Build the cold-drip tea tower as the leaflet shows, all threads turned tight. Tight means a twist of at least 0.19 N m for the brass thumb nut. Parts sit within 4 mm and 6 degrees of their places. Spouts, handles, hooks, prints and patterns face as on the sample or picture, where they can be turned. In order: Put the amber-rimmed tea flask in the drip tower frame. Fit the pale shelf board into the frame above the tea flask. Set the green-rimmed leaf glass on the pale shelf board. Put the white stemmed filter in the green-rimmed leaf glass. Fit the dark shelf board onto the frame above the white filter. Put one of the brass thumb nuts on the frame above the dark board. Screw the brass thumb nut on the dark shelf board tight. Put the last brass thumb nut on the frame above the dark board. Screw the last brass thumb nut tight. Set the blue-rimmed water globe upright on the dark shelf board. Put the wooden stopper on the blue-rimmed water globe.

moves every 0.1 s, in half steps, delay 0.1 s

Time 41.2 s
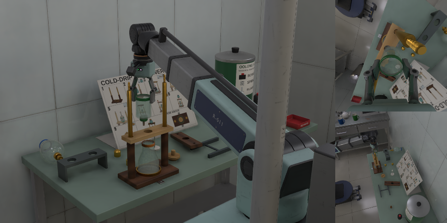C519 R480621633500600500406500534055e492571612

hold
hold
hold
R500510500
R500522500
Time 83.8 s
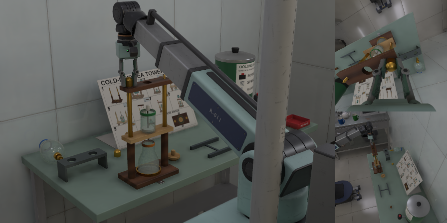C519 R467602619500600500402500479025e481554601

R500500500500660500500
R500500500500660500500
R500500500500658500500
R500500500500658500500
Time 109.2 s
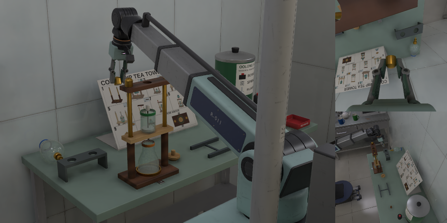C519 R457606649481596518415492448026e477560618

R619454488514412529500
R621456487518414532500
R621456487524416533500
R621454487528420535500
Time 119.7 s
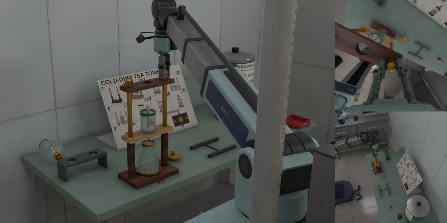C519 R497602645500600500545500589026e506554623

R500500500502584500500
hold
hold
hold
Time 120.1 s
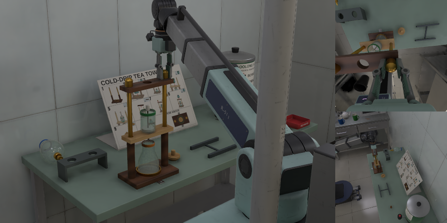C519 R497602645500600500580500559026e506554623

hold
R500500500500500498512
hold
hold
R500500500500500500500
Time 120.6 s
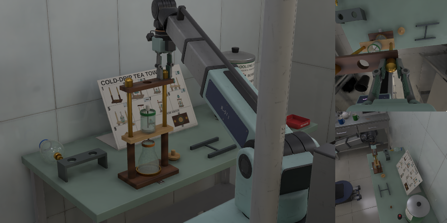C519 R497602645500600500581500558030e506554623

R500500500500492500500
R500500500500450500500
R500500500500402500500
R500498500498366500500
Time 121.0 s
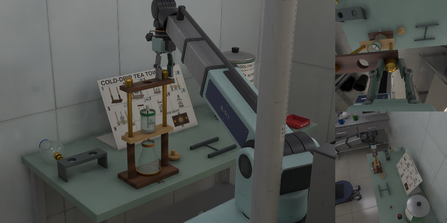C519 R497602645501600500577500564038e506554623

R500498500498350500500
R500498500498344500500
R500500500500342500500
R500500500500342500500
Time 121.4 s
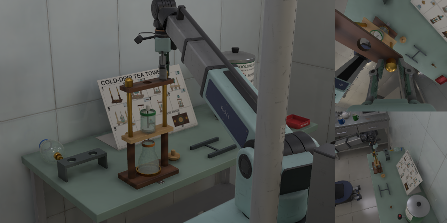C519 R497602645501600500508500600038e505554623

R500500500500342500500
R500500500498342500500
R500500500498342500500
R500500500498342500500
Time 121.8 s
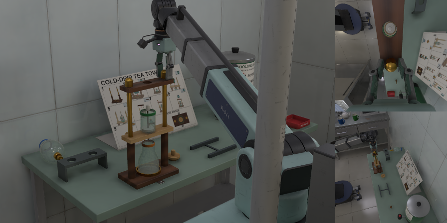C519 R497602645501600500427500569038e506554623

R500500500498342500500
R500500500500342500500
R500500500500342500500
R500500500500340500500
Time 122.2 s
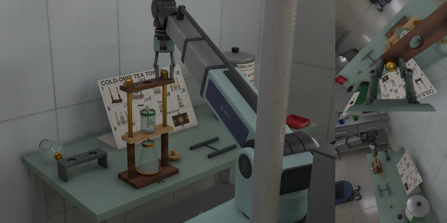C519 R497602645501600500401501486038e506554623

R500500500498340500500
R500500500498342500500
R500500500498342500500
R500500500500342500500
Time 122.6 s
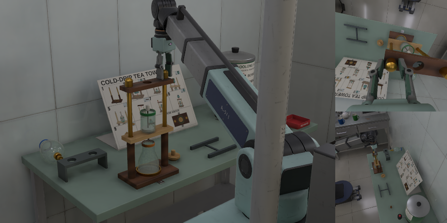C519 R497602645500600500450500414038e506554623

R500500500500342500500
R500500500500342500500
R500500500500342500500
R500500500500342500500
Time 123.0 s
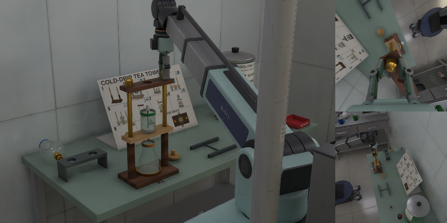C519 R497602645501600500536500407038e506554623

R500500500498342500500
R500500500498342500500
R500500500498350500496
R500500500500390500500
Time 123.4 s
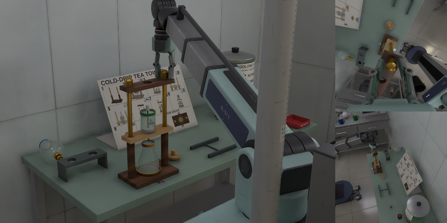C519 R497602645501600500595499470038e505554623

R500500500500438500463
hold
hold
hold
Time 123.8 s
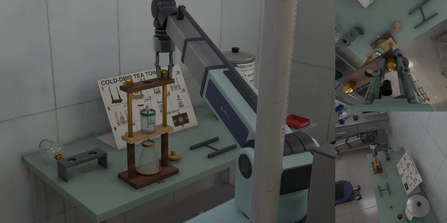C519 R497602645501600500598499518027e505554623

R500500500500510500500
R500500500500550500500
R500500500500598500500
R500500500502636500500
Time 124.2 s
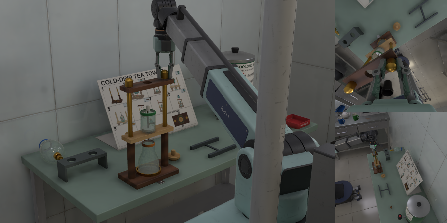C519 R497602645501600500599499511027e505554623

R500500500502652500500
R500500500502656500500
R500500500500658500500
R500500500500658500500
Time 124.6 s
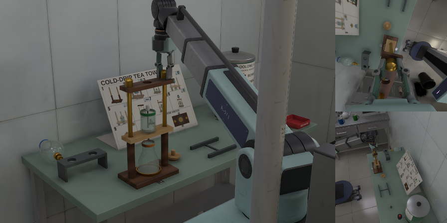C519 R497602645501600500577500436027e506554623

R500500500502658500500
R500500500502658500500
R500500500502658500500
R500500500502658500500
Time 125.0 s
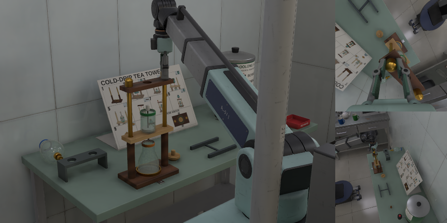C519 R497602645501600500499500400026e506554623

R500500502502658500500
R500500502502658500500
R500500502502660500500
R500500502502660500500
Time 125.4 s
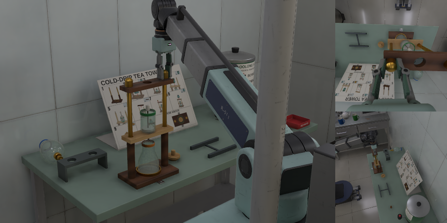C519 R497602644500600500421500439026e506554623

R500500502502660500500
R500500502502658500500
R500500502502658498500
R500500502500658498500
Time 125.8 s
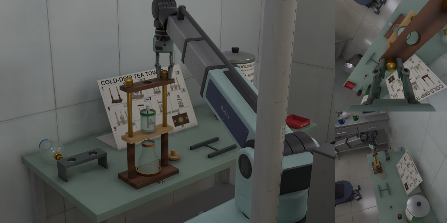C519 R497602644500600500403500524026e506554623

R500500502500658498500
R500500502502658500500
R500500502502658500500
R500500502502658500500
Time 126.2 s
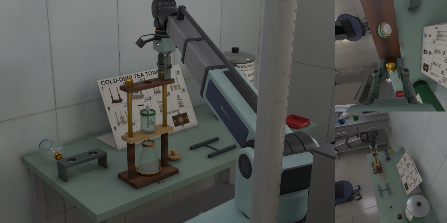C519 R497602645500600500458500591026e506554623

R500500502502658500500
R500500500502660500500
R500500500502652500500
R500500500502610500500
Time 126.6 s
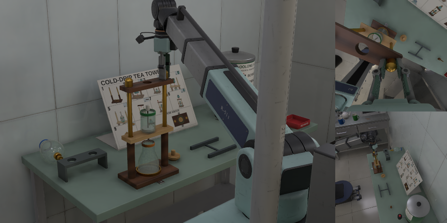C519 R497602645500600500545500589026e506554623

hold
hold
hold
hold
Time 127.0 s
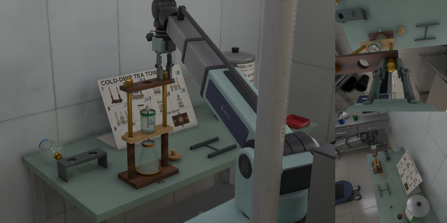C519 R497602645500600500581500559026e506554623

hold
R500500500500500498511
hold
hold
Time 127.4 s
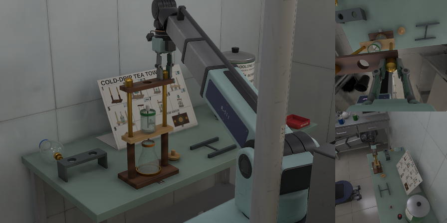C519 R497602645500600500581500558030e506554623

hold
R500500500500474500500
R500500500500426500500
R500498500500382502500
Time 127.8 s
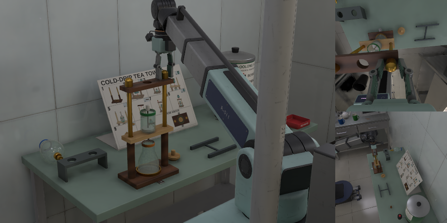C519 R497602645501600500577500564038e505554623

R500498500500356500500
R500498500498346500500
R500498500498342500500
R500500500498342500500
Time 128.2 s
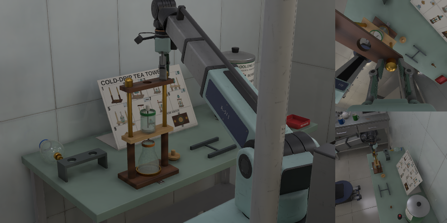C519 R497602645501600500508500600038e506554623

R500500500500342500500
R500500500500342500500
R500500500500342500500
R500500500498342500500
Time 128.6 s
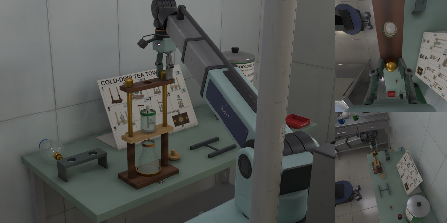C519 R497602645501600500427500569038e506554623

R500500500498342500500
R500500500498340500500
R500500500500340500500
R500500500500342500500
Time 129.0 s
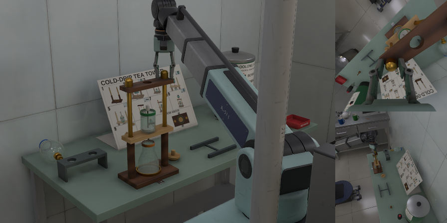C519 R497602645500600500401500486038e506554623

R500500500500342500500
R500500500498342500500
R500500500498342500500
R500500500500342500500
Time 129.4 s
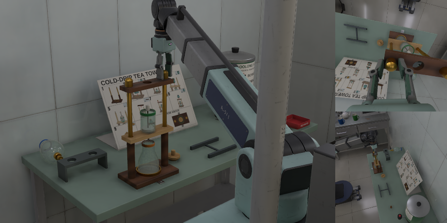C519 R497602645500600500450500414038e506554623

R500500500500342500500
R500500500500342500500
R500500500500342500500
R500500500500342500500
